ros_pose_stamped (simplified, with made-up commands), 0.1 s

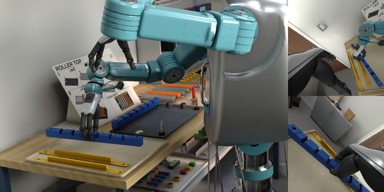R 535 -25 83, 1 0 -100, 21 98 0, 19, tips 15 36 124, 21 70 125, 5 70 125. L 412 89 336, 0 0 -100, -100 0 0, 96, tips 15 12 123, 21 -106 124, 4 -106 125. Base. Camera 69 1482 623, 18 -95 -26, -98 -16 -8
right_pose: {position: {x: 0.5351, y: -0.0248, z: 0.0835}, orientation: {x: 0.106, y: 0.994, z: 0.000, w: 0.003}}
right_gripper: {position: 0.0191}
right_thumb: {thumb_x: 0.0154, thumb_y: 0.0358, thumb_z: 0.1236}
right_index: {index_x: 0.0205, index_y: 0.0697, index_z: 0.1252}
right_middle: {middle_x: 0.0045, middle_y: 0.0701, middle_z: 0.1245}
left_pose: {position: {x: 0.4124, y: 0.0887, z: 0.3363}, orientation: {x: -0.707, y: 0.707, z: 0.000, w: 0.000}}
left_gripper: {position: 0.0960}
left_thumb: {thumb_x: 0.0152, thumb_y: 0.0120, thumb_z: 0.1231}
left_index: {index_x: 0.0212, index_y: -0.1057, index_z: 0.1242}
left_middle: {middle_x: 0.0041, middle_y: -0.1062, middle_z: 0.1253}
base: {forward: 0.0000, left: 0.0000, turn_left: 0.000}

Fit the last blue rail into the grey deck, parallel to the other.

right_pose: {position: {x: 0.5280, y: -0.0247, z: 0.0976}, orientation: {x: 0.032, y: 0.999, z: 0.001, w: 0.003}}
right_gripper: {position: 0.0041}
right_thumb: {thumb_x: 0.0164, thumb_y: 0.0498, thumb_z: 0.1190}
right_index: {index_x: 0.0203, index_y: 0.0597, index_z: 0.1230}
right_middle: {middle_x: 0.0046, middle_y: 0.0655, middle_z: 0.1230}
left_pose: {position: {x: 0.4122, y: 0.0887, z: 0.3363}, orientation: {x: -0.707, y: 0.707, z: 0.000, w: 0.000}}
base: {forward: -0.0001, left: -0.0002, turn_left: 0.000}
